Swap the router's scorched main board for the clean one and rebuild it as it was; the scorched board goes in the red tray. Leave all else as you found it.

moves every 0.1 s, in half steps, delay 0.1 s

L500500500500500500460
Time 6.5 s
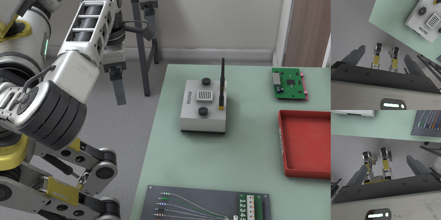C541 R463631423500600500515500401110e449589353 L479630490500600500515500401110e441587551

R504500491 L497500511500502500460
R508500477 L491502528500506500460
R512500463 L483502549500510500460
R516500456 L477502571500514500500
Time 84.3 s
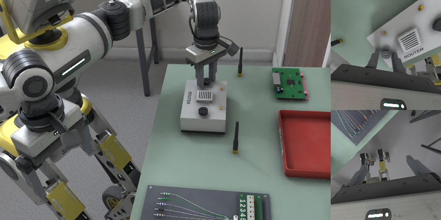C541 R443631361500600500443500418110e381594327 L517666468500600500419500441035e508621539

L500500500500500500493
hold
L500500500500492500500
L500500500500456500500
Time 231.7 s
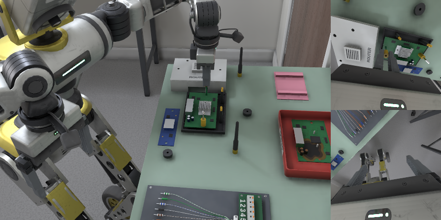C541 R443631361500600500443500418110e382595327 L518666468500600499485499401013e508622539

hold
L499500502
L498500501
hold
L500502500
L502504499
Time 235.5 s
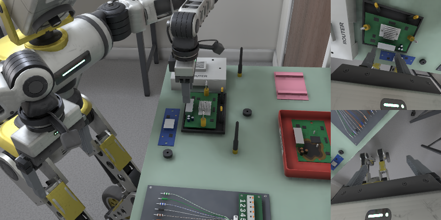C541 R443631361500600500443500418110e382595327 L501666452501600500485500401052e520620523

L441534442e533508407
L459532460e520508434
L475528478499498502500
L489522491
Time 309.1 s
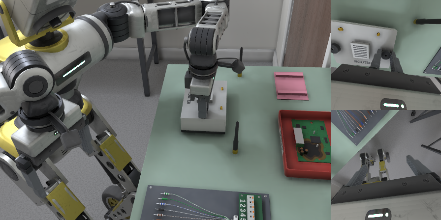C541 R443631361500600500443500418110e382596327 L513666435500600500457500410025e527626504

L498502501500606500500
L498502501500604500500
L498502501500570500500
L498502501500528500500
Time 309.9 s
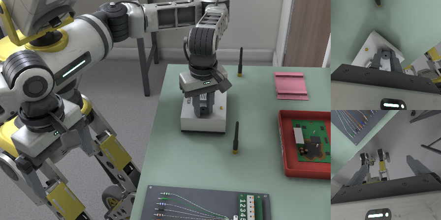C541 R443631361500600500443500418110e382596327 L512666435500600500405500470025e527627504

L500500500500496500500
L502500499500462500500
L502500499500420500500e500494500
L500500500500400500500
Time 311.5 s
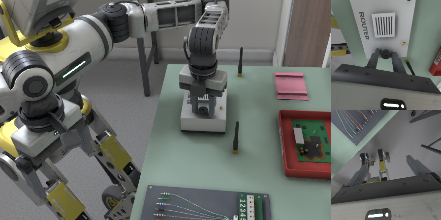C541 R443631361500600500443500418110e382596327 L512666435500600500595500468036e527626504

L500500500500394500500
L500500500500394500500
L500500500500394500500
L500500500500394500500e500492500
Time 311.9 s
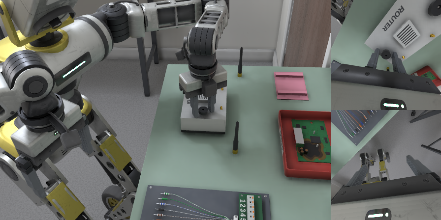C541 R443631361500600500443500418110e382596327 L512666435500600500589500546036e527625504

L500500500500394500500
L500498500500394500500
L500500500500396500500
L500500500500396500500
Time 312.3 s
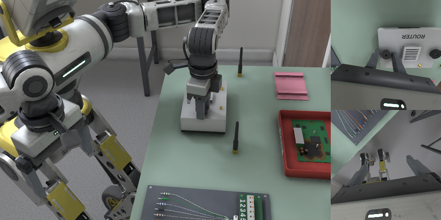C541 R443631361500600500443500418110e382596327 L512666435500600500518500598036e527624504

L500500500501394502500
L500500500500394500500
L500500500500398500500e500492500
L500500500500430500500
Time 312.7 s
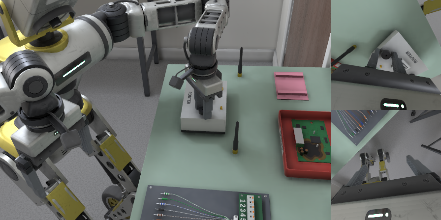C541 R443631361500600500443500418110e382596327 L512666435500600500451500587036e527624504

L500500500500472500500
L500500500
hold
L500500500500500500484
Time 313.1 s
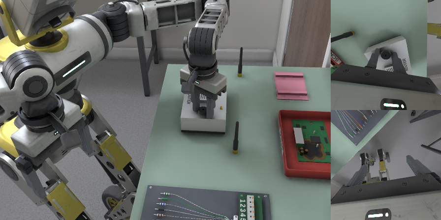C541 R443631361500600500443500418110e382596327 L512666435500600500426500567036e527623504

hold
hold
hold
L500500500500504500500
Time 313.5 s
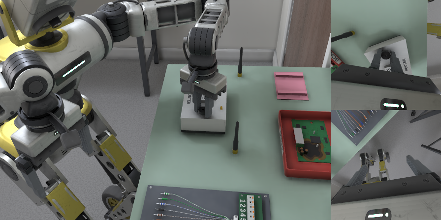C541 R443631361500600500443500418110e382596327 L512666435500600500426500567025e527623504

L500500500500538500492
L500500500500578500500
L500500500500600500500
L500500500500606500500
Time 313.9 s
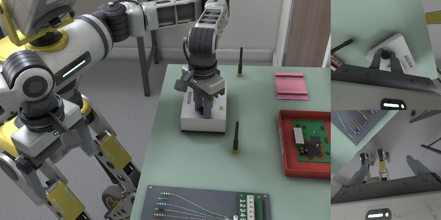C541 R443631361500600500443500418110e382596327 L512666435500600500449500586025e527623504

L500500500500606500500
L502500499500606500500e500498500
L502500499500606500500
L502500499500604500500
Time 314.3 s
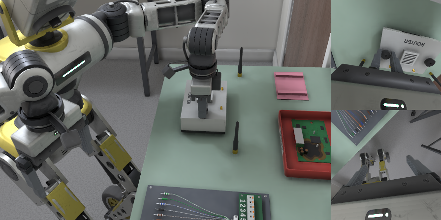C541 R443631361500600500443500418110e382596327 L512666435500600500536500593025e527624505

L501500498500604500500
L499500498500606500500
L499500498500606500500
L499500498500606500500e500494500
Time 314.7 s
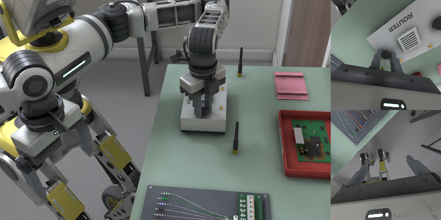C541 R443631361500600500443500418110e382596327 L512666435500600500592500539025e527625504

L499500498500606500500
L499500498500606500500
L499500498500606500500
L499500498500606500500
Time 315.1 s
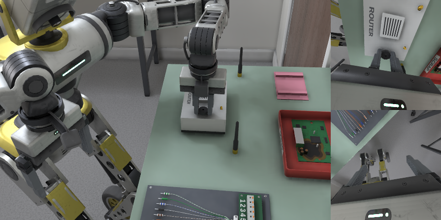C541 R443631361500600500443500418110e382596327 L512666435500600500595500470025e527625505

L499500498500606500500
L499500498500606500500
L498500499500606500500
L498500499500606500500
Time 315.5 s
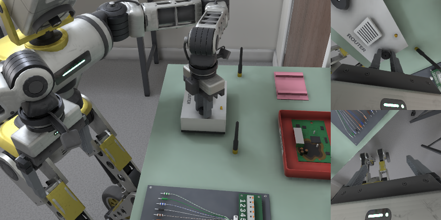C541 R443631361500600500443500418110e382596327 L513666435500600500535500406025e527626504

L498500499500606500500
L498500499500606500500e501496502
L498500499500606500500
L498500501500606500500
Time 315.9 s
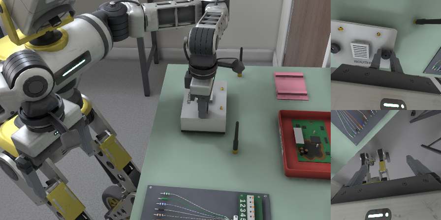C541 R443631361500600500443500418110e382595327 L513666435500600500457500410025e527626504

L498500501500606500500
L498500501500604500500
L498500501500570500500
L498500501500528500500
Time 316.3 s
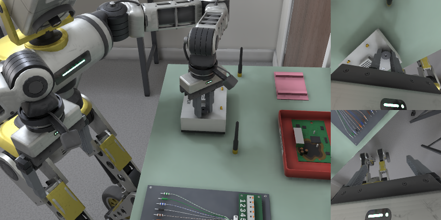C541 R443631361500600500443500418110e382595327 L512666435500600500409500458025e527627504

hold
hold
L498500501500500500510
hold
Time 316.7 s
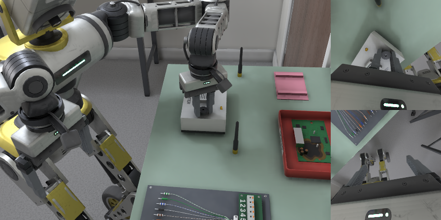C541 R443631361500600500443500418110e382595327 L512666435500600500405500470025e527627504

hold
hold
L502500499500496500500
L502500499500462500500
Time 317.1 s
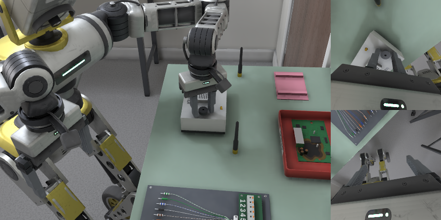C541 R443631361500600500443500418110e382595327 L512666435500600500405500470035e527627504

L500500500500420500500
L500500500500400500500e501494502
L500500500500396500500
L500500500500394500500
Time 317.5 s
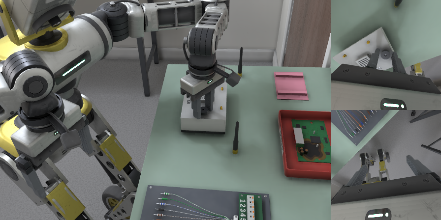C541 R443631361500600500443500418110e382596327 L512666435500600500430500428035e527626504

L500500500500394500500
L500500500500394500500
L500500500498394501500
L500500500498394501500e499494504
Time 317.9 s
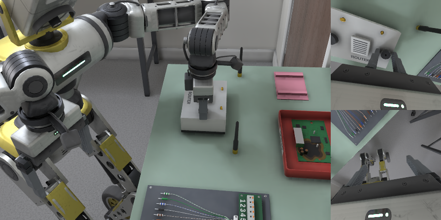C541 R443631361500600500443500418110e382596327 L512666435500600500514500401035e527626504

L500500500500394500500
L500500500500396500500
L500500500500396500500
L500500500500394500500
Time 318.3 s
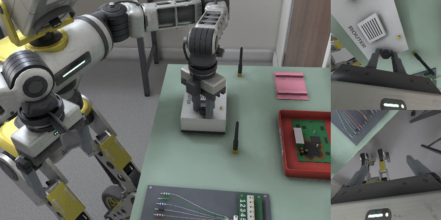C541 R443631361500600500443500418110e382596327 L512666435500600500581500441035e527626504

L500500500500394500500
L500500500498394501500e499494504
L500500500498394501500
L500500500500394500500
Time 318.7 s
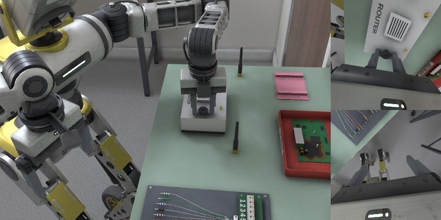C541 R443631361500600500443500418110e382596327 L512666435500600500600500507035e527625504

L500500500501394502500
L500500500500394500500
L500500500500394500500e500494500
L500500500500396500500
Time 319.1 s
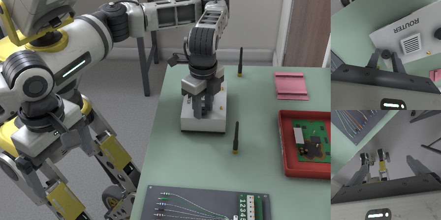C541 R443631361500600500443500418110e382596327 L512666435500600500563500577035e527625504

L500500500500394500500
L500500500500394500500
L500500500500394500500
L500500500500394500500e501492502
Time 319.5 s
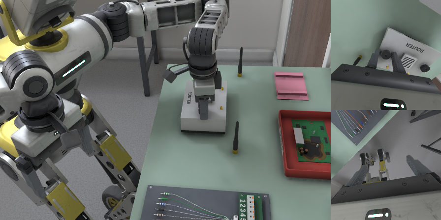C541 R443631361500600500443500418110e382596327 L512666435500600500488500599035e527624504

L500500500501398502500
L500500500501432502500
L500500500500472500500
hold
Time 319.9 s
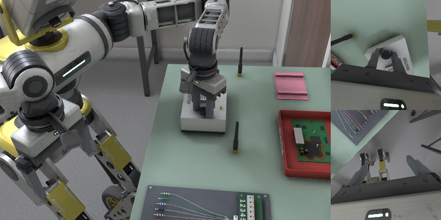C541 R443631361500600500443500418110e382596327 L512666435500600500428500569035e527623505

hold
L500500500500502500485
hold
L500500500500500500494
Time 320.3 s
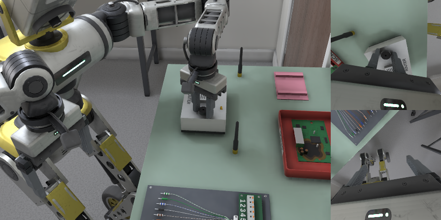C541 R443631361500600500443500418110e382596327 L512666435500600500426500567024e527623505

hold
L500500500500504500500
L500500500500536500500
L500500500500578500500
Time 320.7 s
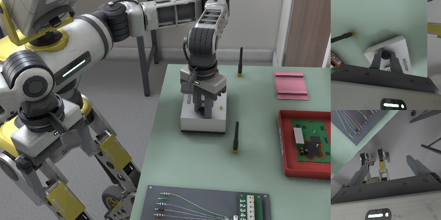C541 R443631361500600500443500418110e382596327 L512666435500600500434500575023e527623504

L500500500500600500500
L500500500500606500500
L500500500500606500500
L502500499500606500500e500500500
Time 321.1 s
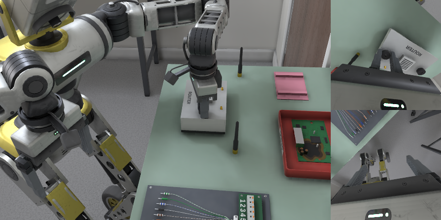C541 R443631361500600500443500418110e382596327 L512666435500600500506500600023e527625504

L502500499500606500500
L502500499500606500500
L501500498500606500500
L501500498500606500500
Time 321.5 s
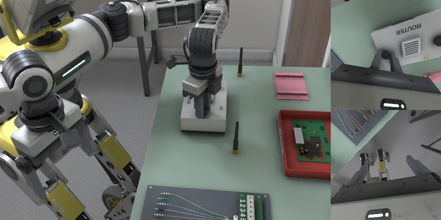C541 R443631361500600500443500418110e382596327 L512666435500600500570500572023e526625505

L499500498500604500500e501494502
L499500498500604500500
L499500498500606500500
L499500498500606500500
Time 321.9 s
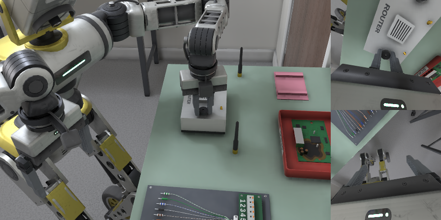C541 R443631361500600500443500418110e382596327 L512666435500600500599500490023e526625505

L499502498500606500500
L499502498500606500500
L499502498500606500500
L499502498500606500500
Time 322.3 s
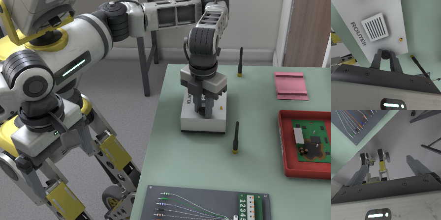C541 R443631361500600500443500418110e382596327 L513666435500600500569500428023e526626504

L498502499500606500500
L498502499500606500500e501498502
L498502499500608500500
L498502499500606500500
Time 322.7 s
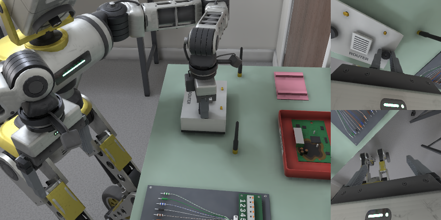C541 R443631361500600500443500418110e382596327 L513666435500600500496500400023e527626504

L498502499500606500500
L498502501500606500500
L498502501500606500500
L498502501500604500500
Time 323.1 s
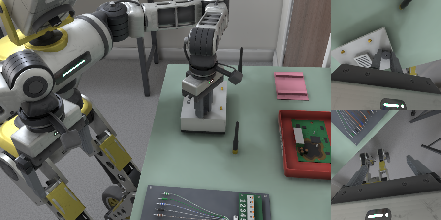C541 R443631361500600500443500418110e382596327 L513666435500600500419500442023e527627504

L498502501500570500500
L498502501500528500500
hold
hold
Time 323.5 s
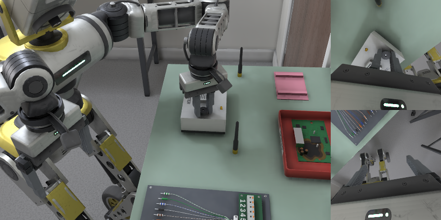C541 R443631361500600500443500418110e382596327 L512666435500600500405500470023e527627504

L498502501500500500512
hold
hold
L502500499500498500500
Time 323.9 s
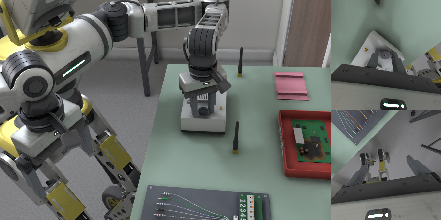C541 R443631361500600500443500418110e382596327 L512666435500600500404500471035e526627504

L502500499500496500500
L500500500500462500500e500492500
L500500500500420500500
L500498500500398500500
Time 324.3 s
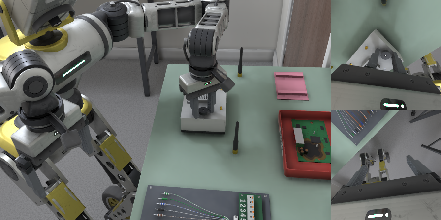C541 R443631361500600500443500418110e382596327 L512667435500600500413500451035e527627504

L500500500500394500500
L500500500500394500500
L500500500500392500500
L500500500500392500500e501494502
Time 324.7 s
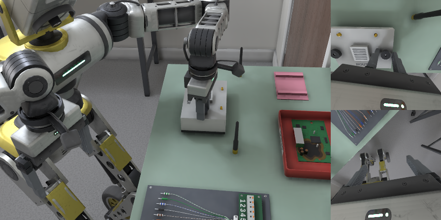C541 R443631361500600500443500418110e382596327 L512666435500600500475500403035e527627504

L500500500500394500500
L500500500498392501500
L500500500498392501500
L500500500500394500500
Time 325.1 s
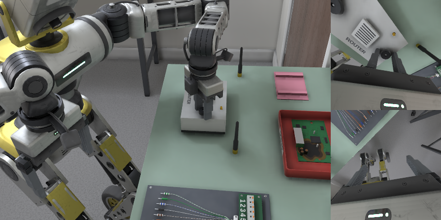C541 R443631361500600500443500418110e382596327 L512666435500600500562500421035e526626504

L500500500500394500500
L500500500500392500500
L500500500500392500500e500494500
L500500500500392500500
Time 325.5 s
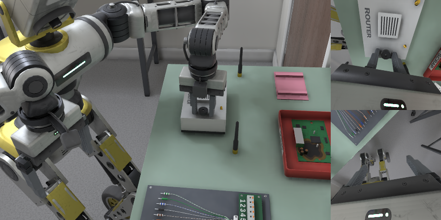C541 R443631361500600500443500418110e382596327 L512666435500600500600500491035e527626504

L500500500500394500500
L500500500500394500500
L500500500500392500500
L500500500500392500500e500492500
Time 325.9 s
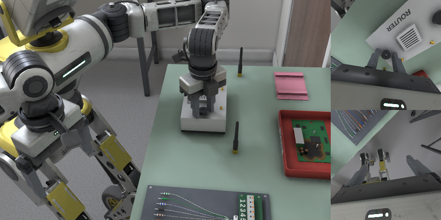C541 R443631361500600500443500418110e382596327 L512666435500600500575500567035e527625504

L500500500500394500500
L500500500500394500500
L500500500500392500500
L500500500500392500500
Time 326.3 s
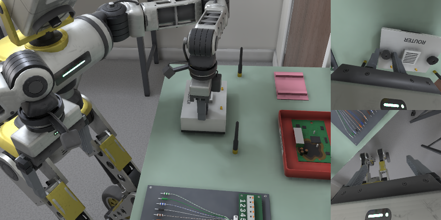C541 R443631361500600500443500418110e382596327 L512666435500600500513500599035e527624504

L500500500498392501500
L500500500498394501500e499492504
L500500500500396500500
L500500500501430502500
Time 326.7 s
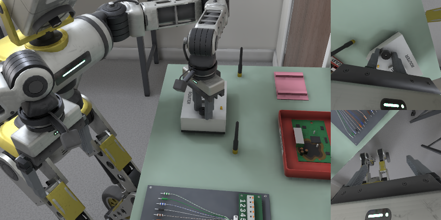C541 R443631361500600500443500418110e382596327 L512666435500600500437501578035e526624505

L500500500501472502500
hold
hold
L500500500500502500485
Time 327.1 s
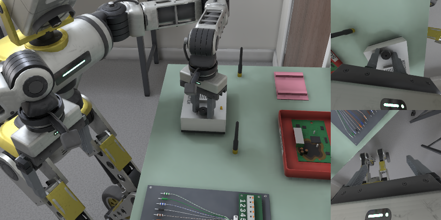C541 R443631361500600500443500418110e382596327 L512666435500600500421500562035e526623505

hold
hold
hold
L500500500499502498500
L500500500499534498494
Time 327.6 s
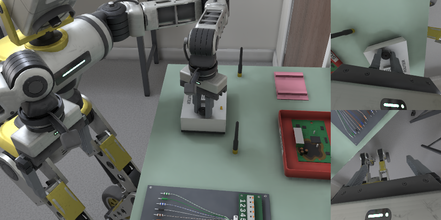C541 R443631361500600500443500418110e382596327 L512666435500600500422500562025e526623505

L500500500500576500500
L500500500500598500500
L500500500500604500500
L500500500500604500500
